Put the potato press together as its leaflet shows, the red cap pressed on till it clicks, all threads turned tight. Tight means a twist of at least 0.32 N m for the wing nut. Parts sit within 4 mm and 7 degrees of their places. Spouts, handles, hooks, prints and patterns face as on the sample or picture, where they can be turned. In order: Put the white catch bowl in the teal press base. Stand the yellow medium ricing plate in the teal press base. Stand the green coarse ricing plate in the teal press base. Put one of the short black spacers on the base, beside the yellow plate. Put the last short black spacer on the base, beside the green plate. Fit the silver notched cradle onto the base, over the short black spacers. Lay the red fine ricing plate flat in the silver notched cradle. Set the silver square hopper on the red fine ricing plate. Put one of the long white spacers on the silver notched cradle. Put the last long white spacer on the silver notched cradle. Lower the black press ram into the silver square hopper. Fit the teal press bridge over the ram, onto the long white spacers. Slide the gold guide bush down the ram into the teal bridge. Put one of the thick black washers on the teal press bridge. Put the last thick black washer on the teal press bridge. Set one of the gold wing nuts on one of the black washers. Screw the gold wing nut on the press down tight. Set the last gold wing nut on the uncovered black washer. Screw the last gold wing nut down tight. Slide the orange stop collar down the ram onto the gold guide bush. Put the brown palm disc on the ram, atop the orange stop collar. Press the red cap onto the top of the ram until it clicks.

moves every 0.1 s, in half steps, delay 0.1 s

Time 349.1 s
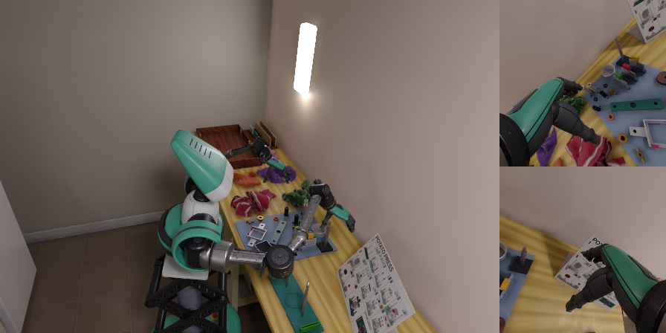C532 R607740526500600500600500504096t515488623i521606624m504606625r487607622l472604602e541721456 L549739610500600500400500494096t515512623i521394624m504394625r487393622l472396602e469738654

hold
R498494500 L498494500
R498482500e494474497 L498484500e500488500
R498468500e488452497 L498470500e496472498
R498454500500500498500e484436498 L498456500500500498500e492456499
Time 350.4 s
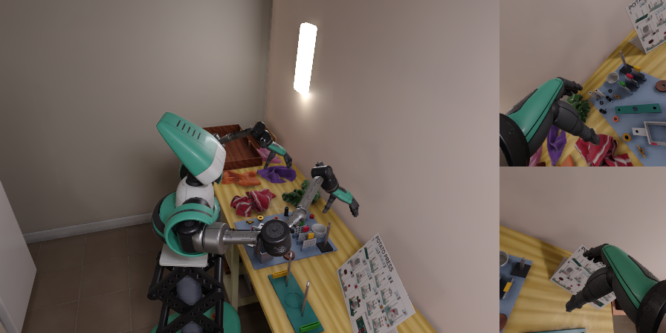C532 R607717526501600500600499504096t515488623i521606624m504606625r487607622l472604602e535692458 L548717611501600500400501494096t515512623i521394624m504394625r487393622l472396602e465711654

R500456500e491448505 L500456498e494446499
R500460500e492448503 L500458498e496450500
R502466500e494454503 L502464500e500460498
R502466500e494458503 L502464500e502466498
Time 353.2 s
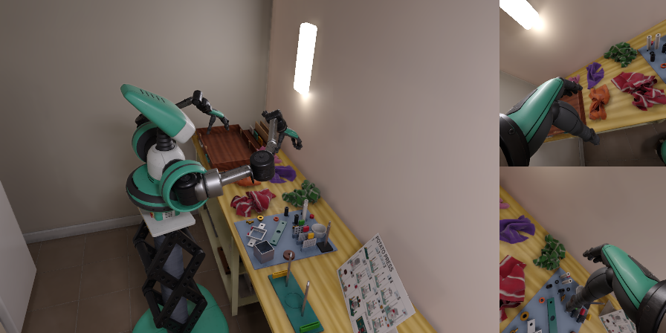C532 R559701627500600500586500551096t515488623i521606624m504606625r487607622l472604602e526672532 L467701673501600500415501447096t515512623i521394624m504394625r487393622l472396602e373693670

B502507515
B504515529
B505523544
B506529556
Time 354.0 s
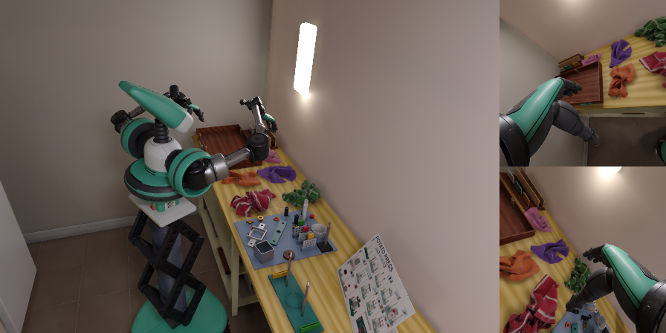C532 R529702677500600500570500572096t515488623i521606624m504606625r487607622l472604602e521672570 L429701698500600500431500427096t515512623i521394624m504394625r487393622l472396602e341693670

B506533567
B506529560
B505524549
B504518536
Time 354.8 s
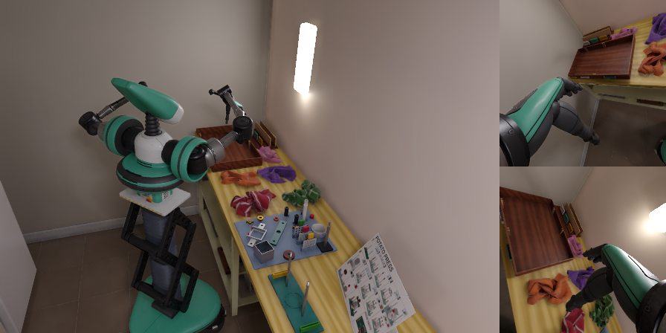C532 R488701714500600500550500586096t515488623i521606624m504606625r487607622l472604602e504672614 L386701710500600500451500413096t515512623i521394624m504394625r487393622l472396602e304693661

hold
hold
hold
hold
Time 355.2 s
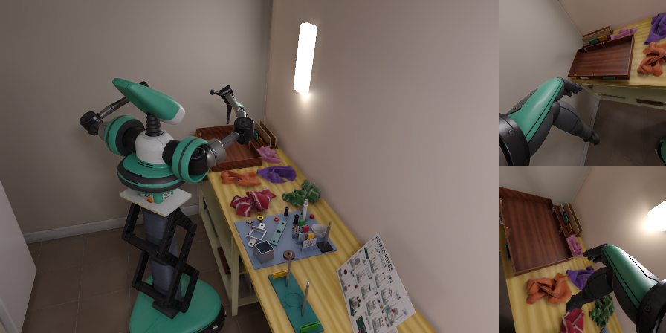C532 R489701714500600500551500586096t515488623i521606624m504606625r487607622l472604602e505672613 L386701710500600500451500413096t515512623i521394624m504394625r487393622l472396602e304693661

hold
hold
R500500498
R492502501502498504500
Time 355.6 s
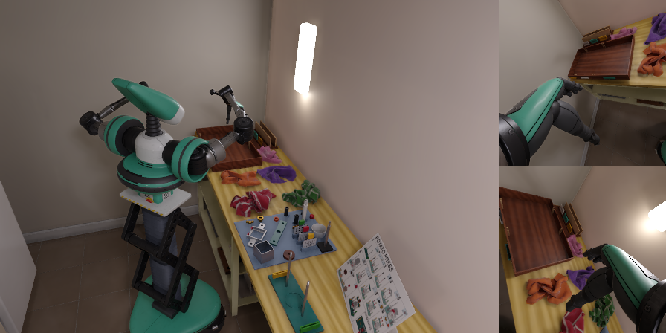C532 R489701713500600500551500586096t515488623i521606624m504606625r487607622l472604602e504672614 L387701710500600500451500413096t515512623i521394624m504394625r487393622l472396602e304693661

R479508506503498512500
R463514510505496525500
R446516512508494537500
R432514512510492550500
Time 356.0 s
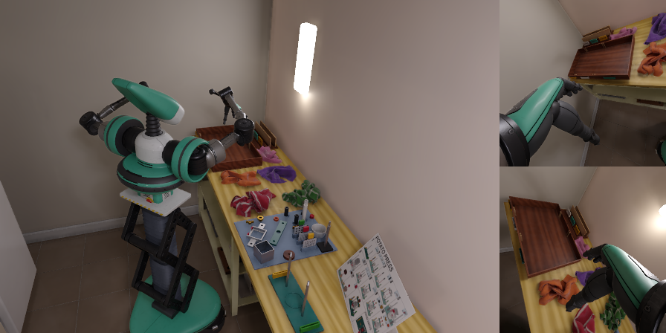C532 R481704716483598503547505588096t515488623i521606624m504606625r487607622l472604602e505675614 L386701710500600500451500413096t515512623i521394624m504394625r487393622l472396602e304693661

R422508513513494562500
R414496512516496572500e513550493
R414478512516500584500e516552486
R422456509515506596500
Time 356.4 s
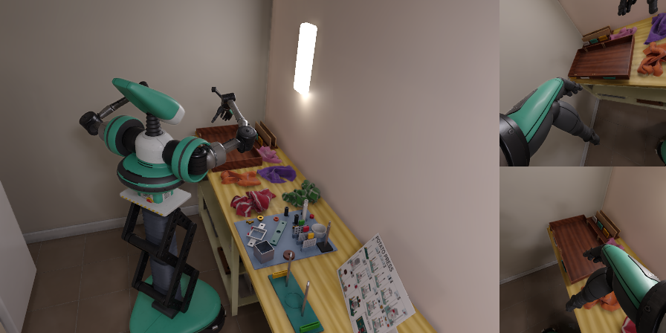C532 R461703719436576512539517591096t515488623i521606624m504606625r487607622l472604602e508686612 L386701710500600500451500413096t515512623i521394624m504394625r487393622l472396602e304693661

R443434507514510608500
R479412506514516618500e513580473
R524398505512522626500e512580465
R576394503507528634500e509584459
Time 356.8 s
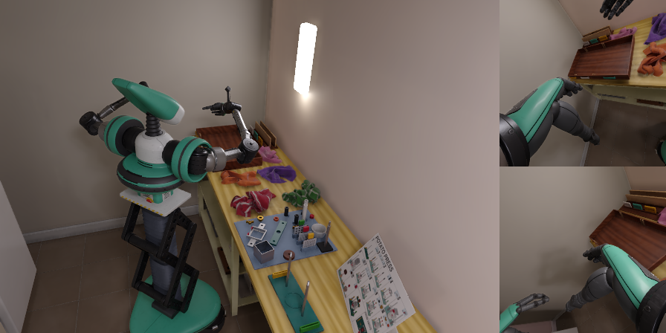C532 R454683721404503527526535590096t515488623i521606624m504606625r487607622l472604602e510702607 L386701710500600500451500413096t515512623i521394624m504394625r487393622l472396602e304693661

R633406497504534639500e504588452
R690434490502540643500e500590444
R738474475499544647500e497586437
R771530455497546649500
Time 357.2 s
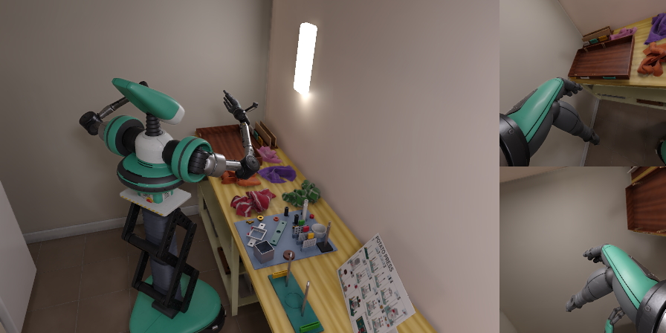C532 R485665721446429545508549587096t515488623i521606624m504606625r487607622l472604602e511715599 L386701710500600500451500413096t515512623i521394624m504394625r487393622l472396602e304693661

R786584428495550646500
R781638402495554644500e485572418
R759680371496558642500e480566415
R736712336499558645500e478554411
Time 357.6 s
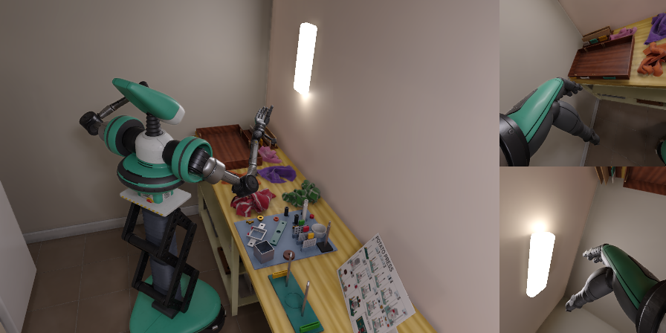C532 R547686704550428548486548587096t515488623i521606624m504606625r487607622l472604602e510730583 L387701710500600500451500413096t515512623i521394624m504394625r487393622l472396602e304693661

R714708305512560642500e486536410
R686688288527562632500e492522416
R648664282538566621500e495512421
R607638285542568610500e495504425
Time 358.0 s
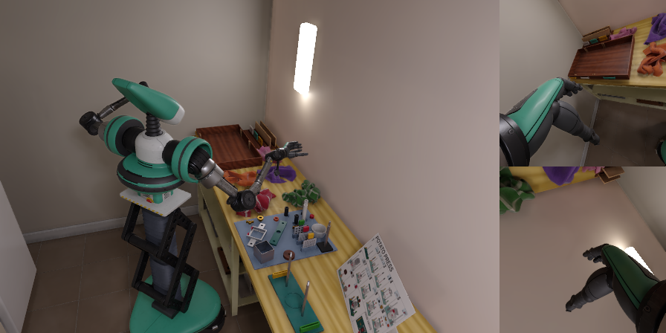C532 R592731661599506509489521597096t515488623i521606624m504606625r487607622l472604602e507738564 L387701710500600500451500413096t515512623i521394624m504394625r487393622l472396602e304693661

R572614295543568598500e494498429
R542588312544566588500e495494435
R522564331543564577500e497490439
R507544352540560569500e498486445
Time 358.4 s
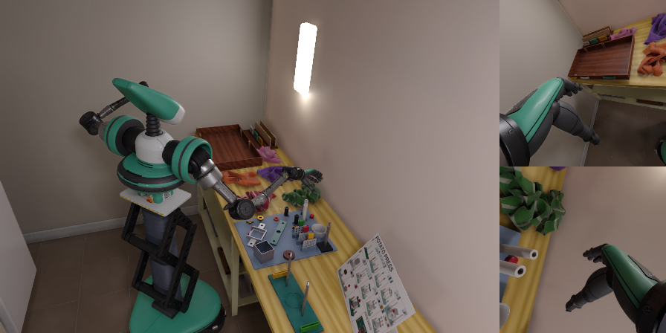C532 R604758614562576480537494593096t515488623i521606624m504606625r487607622l472604602e505738545 L387701710500600500451500413096t515512623i521394624m504394625r487393622l472396602e304693661

R499526373535556560500e500482450
R494508393532550550500e499482456
R490498412529544544500e498484462
R488492428526536537500e500484468
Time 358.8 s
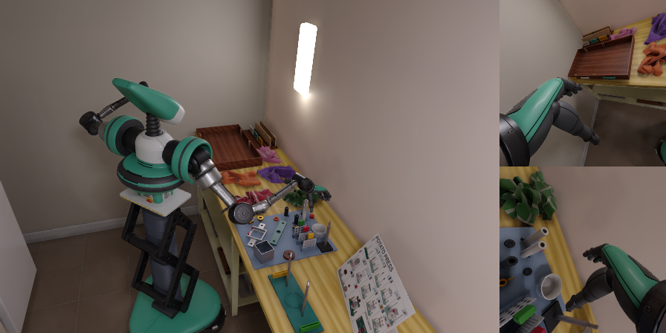C532 R601762591522597487570494571096t515488623i521606624m504606625r487607622l472604602e505734535 L387701710500600500451500413096t515512623i521394624m504394625r487393622l472396602e304693661

R488488444521530529500e499484472
R491486459516524522500e501486478
R493488471512516518500e502490484
R496492481509510511500e501494490
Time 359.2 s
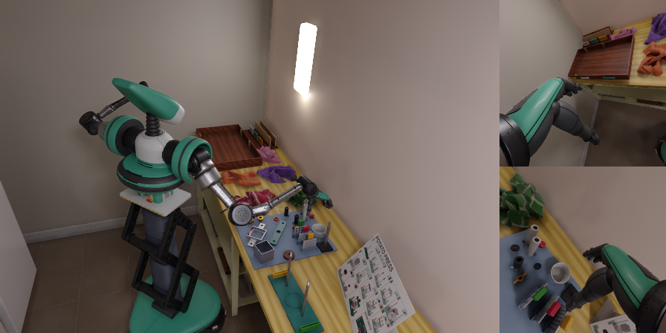C532 R598760582503600498582499557096t515488623i521606624m504606625r487607622l472604602e505732530 L386701710500600500451500413096t515512623i521394624m504394625r487393622l472396602e304693661

R497496492504506504500
hold
R500500500
hold
hold
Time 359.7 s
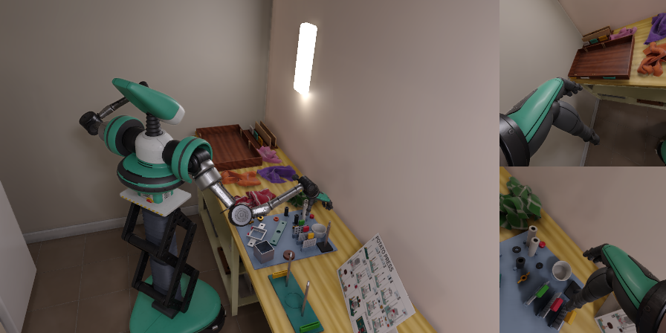C532 R597759581500600500584500554096t515488623i521606624m504606625r487607622l472604602e505732529 L386701710500600500451500413096t515512623i521394624m504394625r487393622l472396602e304693661

Rm500499500
Ri498500500m500488501r500494501l500499501
Ri496500500m500457488r500467498l502482507
Ri495500500m501443464r502439474l505451500
Rm502458455r502447453l507438474
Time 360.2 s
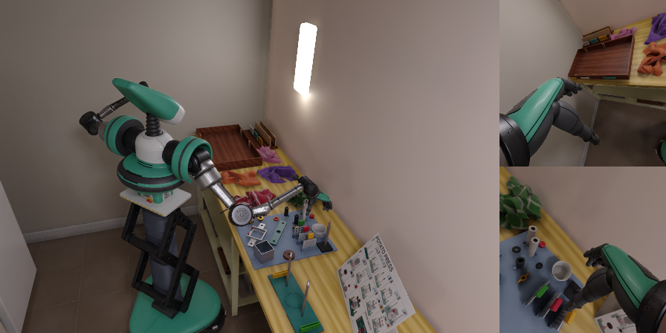C532 R597759581501600500584500554086t515488623i518605624m504573619r487582622l473592608e505732529 L386701710500600500451500413096t515512623i521394624m504394625r487393622l472396602e304693661

Ri498500500m502482467r504472453l505459452
Rm501496487r502494475l503486463
Rm500498493r500499492l500502483
Rm500500495r500500495l501501494
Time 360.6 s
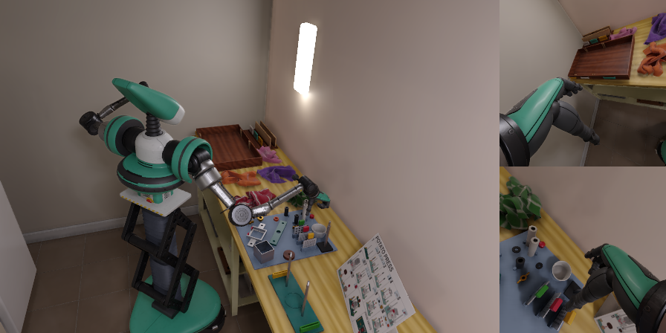C532 R597759581501600500584500554072t515488623i515605624m506543578r490540571l478539563e505732529 L386701710500600500451500413096t515512623i521394624m504394625r487393622l472396602e304693661

R502500502t500505501i500496501m500500497
R509500507
R517518512500498502500t500505501i500495501
R524554519
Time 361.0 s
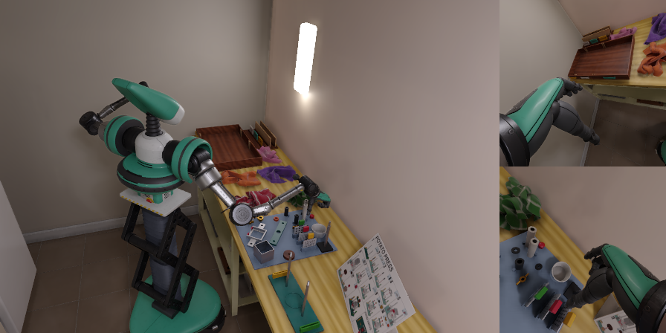C532 R599761582500600500584500555064t515493624i515601625m506544575r490540567l479539560e506731531 L386701710500600500451500413096t515512623i521394624m504394625r487393622l472396602e304693661

R528582523
R528590523502498500500
R526586521
R520578518
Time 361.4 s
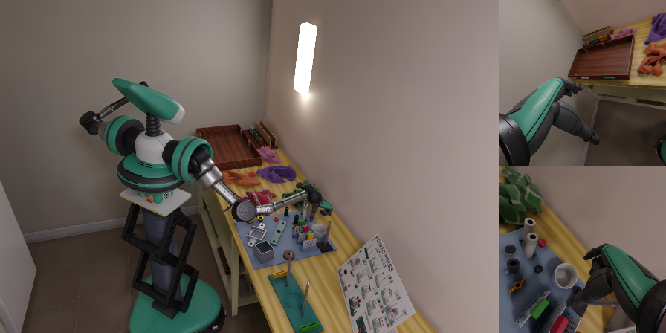C532 R604776586499600500583501556062t515494624i515599625m506544575r490540567l479539560e508732536 L387701710500600500451500413096t515512623i521394624m504394625r487393622l472396602e304693661

R515564514
R507552507
R504536502500498500500
hold
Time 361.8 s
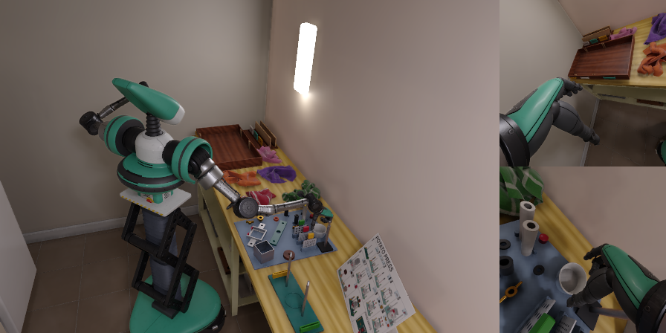C532 R607790588499600500583501556062t515494624i515599625m506544575r490540567l479539560e510733544 L387701710500600500451500413096t515512623i521394624m504394625r487393622l472396602e304693661

R500502500
hold
hold
hold
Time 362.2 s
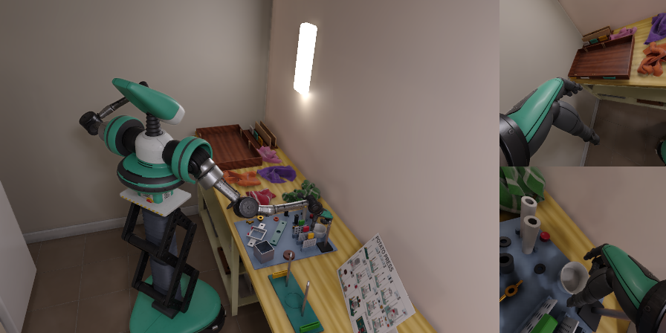C532 R607790588499600500582501557062t515494624i515599625m506544575r490540567l479539560e510733544 L386701710500600500451500413096t515512623i521394624m504394625r487393622l472396602e304693661

R502514500500502500500
R502530502500502498500
R500534502
R500526500
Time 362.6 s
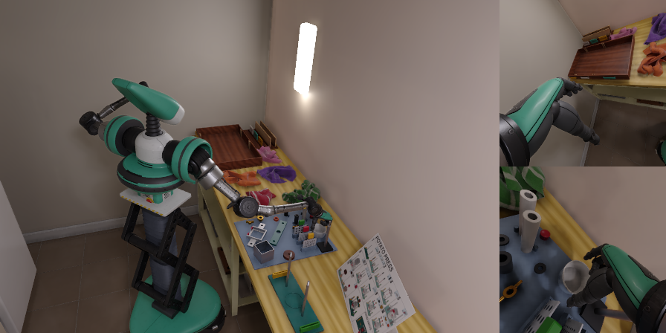C532 R608794588500600500583500556062t515494624i515599625m506544575r490540567l479539560e510733546 L386701710500600500451500413096t515512623i521394624m504394625r487393622l472396602e304693661

R500514500
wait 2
Rt500503500i500496500
Rt500505500i500494500
Rt500505500i500495500
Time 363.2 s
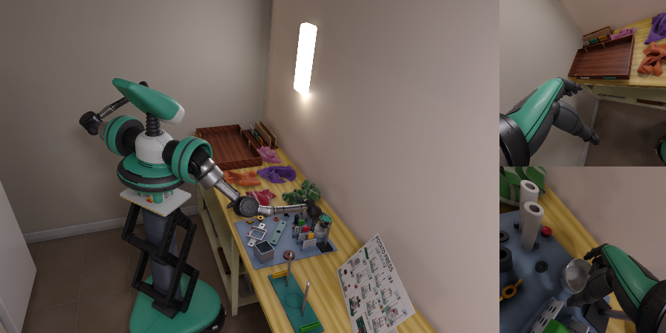C532 R608797588500600501583500556059t515496624i515596625m506544575r490540567l479539560e510734547 L386701710500600500451500413096t515512623i521394624m504394625r487393622l472396602e304693661

Rt500505500i500495500
Rt500505500i500494500
Rt500505500
Rt500501500i500499500
Rt500506500i500493500m500500499r500501498
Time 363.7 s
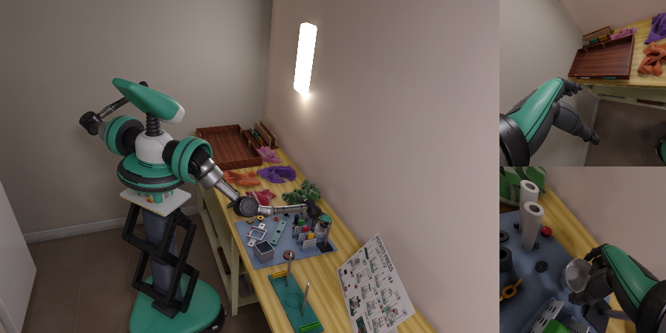C532 R608797588500600500583500556049t515502624i515590625m506544574r490540567l479539560e510734547 L387701710500600500451500413096t515512623i521394624m504394625r487393622l472396602e304693661

Rt500513500i500486500m500500497r500500497l500500498
Rt501518500i501481500r500500497l500500497
Rm500500497r500500497
Rt501520499i501481499m500500497r500500497l501501497
Rm500500497r500500497
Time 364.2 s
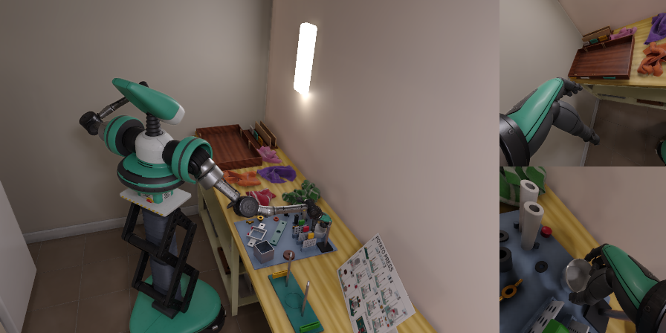C532 R608797588500600501583500556047t515503624i515587626m506544571r490540563l479539557e510734547 L387701710500600500451500413096t515512623i521394624m504394625r487393622l472396602e304693661

Rm500500497r500500497l501501498
Rm500500497r500500497l500500498
R500496500
R500472500m500500497r500501497l500500498
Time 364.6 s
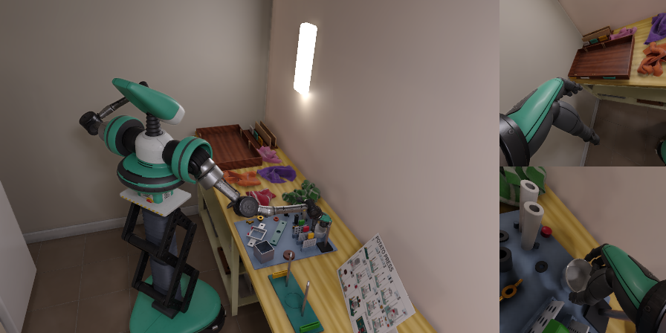C532 R608797588500600501583500556046t515504624i515587626m506544567r490540559l479540554e510734547 L387701710500600500451500413096t515512623i521394624m504394625r487393622l472396602e304693661

R500444500
R500418500
R500402498m500501498r499501499l500501499
R498388496
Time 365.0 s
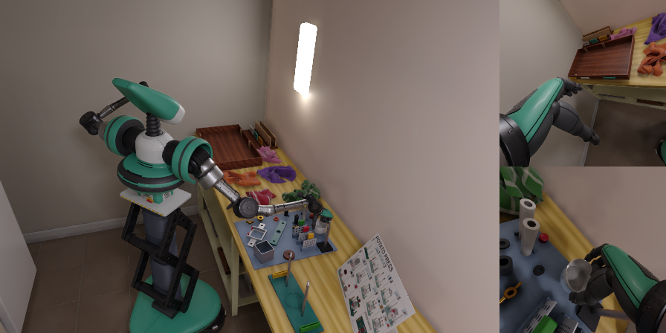C532 R608787589500600500583500556046t515504624i515587626m506544564r491541557l479540552e510733543 L387701710500600500451500413096t515512623i521394624m504394625r487393622l472396602e304693661

R495386489
R491392477t500519500r500502499l500501499
R486396462
R476408443
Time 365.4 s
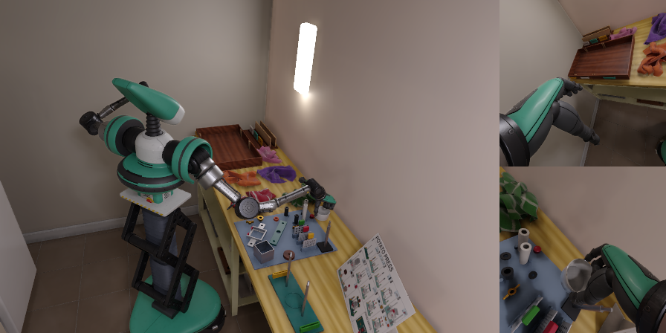C532 R606761585500600500583500556047t515504624i515587626m506545563r490542556l478542551e511727534 L387701710500600500451500413096t515512623i521394624m504394625r487393622l472396602e304693661

R470424426
R464446411
R461464401
R458480394
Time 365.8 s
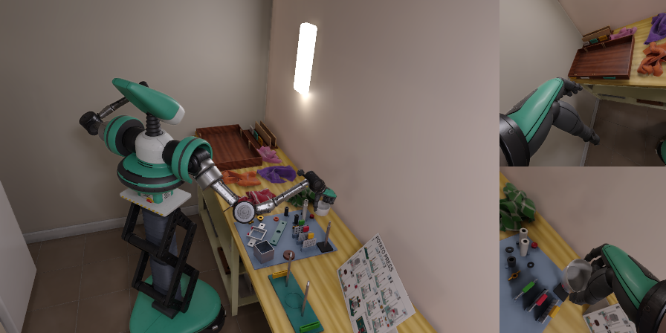C532 R600747572500600501583499556047t514504625i515587626m506545563r490543556l478542551e507727528 L386701710500600500451500413096t515512623i521394624m504394625r487393622l472396602e304693661

R458490394
R458494392
R458494392
R456494392
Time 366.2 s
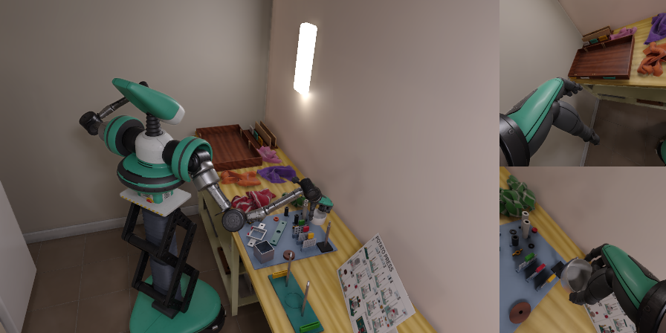C532 R592744550500600501583499556047t514504625i515587626m506545563r490543556l478542551e498732521 L387701710500600500451500413096t515512623i521394624m504394625r487393622l472396602e304693661

R456494394
R456494394
R458494392
R458494392
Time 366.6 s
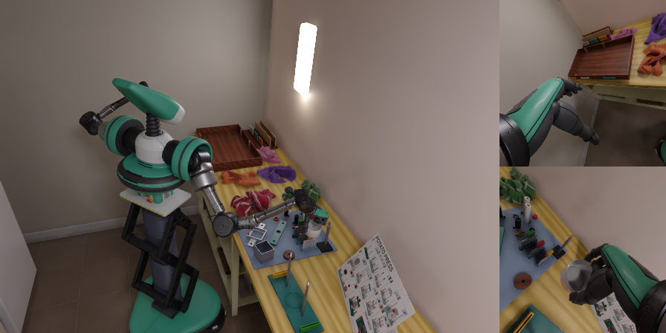C532 R581742525500600501582499557047t514504625i515587626m506545563r490543556l478542551e489733515 L387701710500600500451500413096t515512623i521394624m504394625r487393622l472396602e304693661

R458494392498498502500
R458494394
R458498396
R459518401
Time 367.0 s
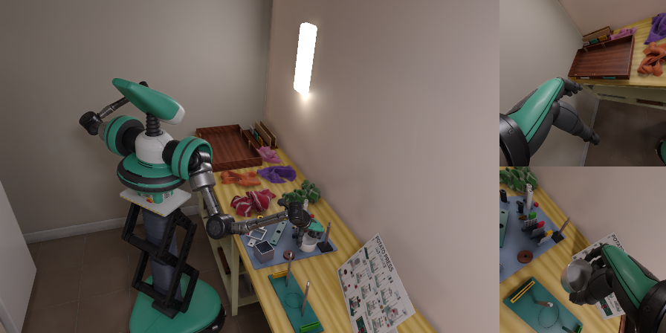C532 R572741502500600501582499557047t514504625i515587626m506545563r490543556l478542551e484731510 L387701710500600500451500413096t515512623i521394624m504394625r487393622l472396602e304693661

R464542409
R473572435
R483594460
R492608481
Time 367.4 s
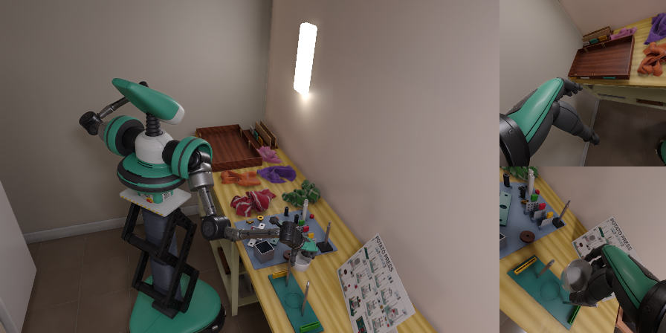C532 R566750487500600501582499557047t514504625i515587626m506545563r490543556l478542551e481731508 L386701709500600500451500413096t515512623i521394624m504394625r487393622l472396602e304693661

R499610494500500500500
R500606500t502520499
R500600502
R500588502
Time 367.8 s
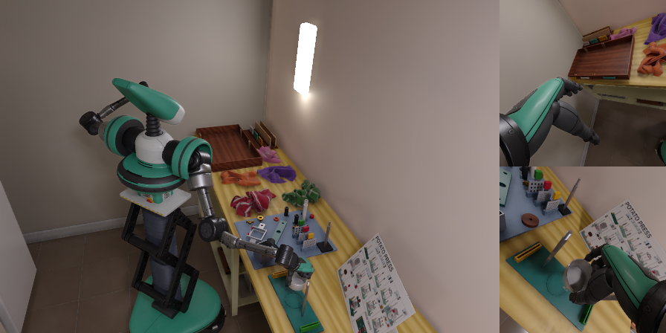C532 R565773484500600502582499557047t514504624i515587626m506545563r490543556l478542551e478736511 L387701710500600500451500413096t515512623i521394624m504394625r487393622l472396602e304693661

R500572500
R500552500
R500536500
R500518500
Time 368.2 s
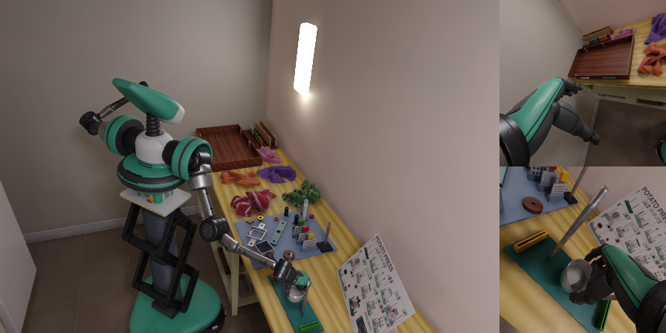C532 R565790485500600502582499557047t515504624i515587626m506545563r490543556l478542551e479738514 L387701709500600500451500413096t515512623i521394624m504394625r487393622l472396602e304693661

hold
hold
hold
hold
R500508502
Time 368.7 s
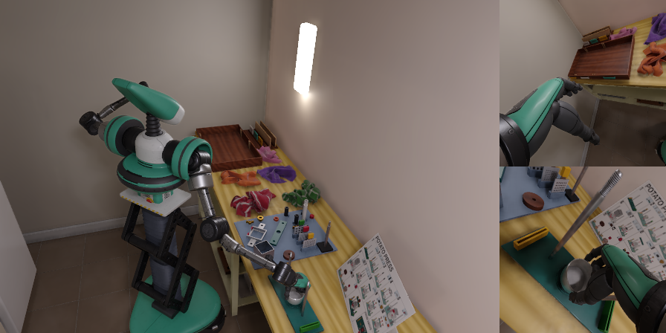C532 R565792484500600501582499557047t515504624i515587626m506545563r490543556l478542551e479738514 L386701710500600500451500413096t515512623i521394624m504394625r487393622l472396602e304693661

R502516502502500498500
R502520502
R502518500
R500514500
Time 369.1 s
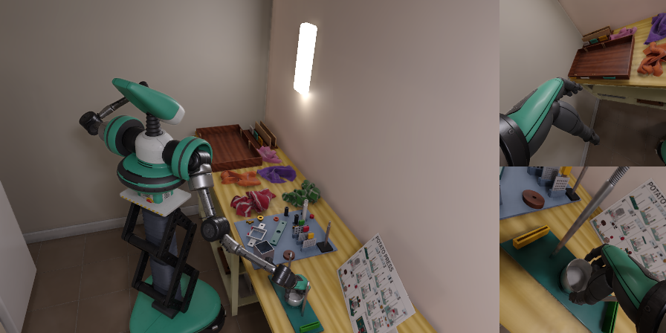C532 R566796485501600503582498557047t515504624i515587626m506545563r490543556l478542551e480738515 L387701710500600500451500413096t515512623i521394624m504394625r487393622l472396602e304693661

hold
hold
hold
R500494500
R500486500
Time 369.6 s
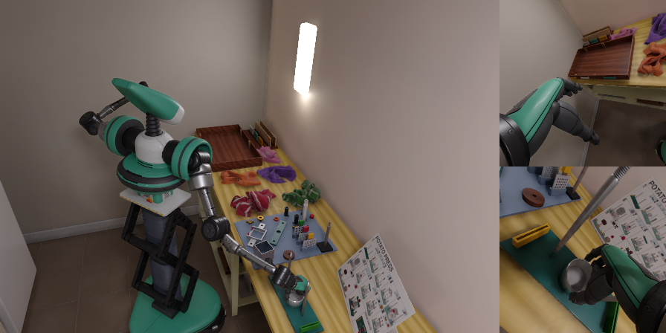C532 R566796485501600502582498557047t515504624i515587626m506545563r490543556l478542551e480738515 L386701710500600500451500413096t515512623i521394624m504394625r487393622l472396602e304693661

R500488500
R498494502
hold
R500498500
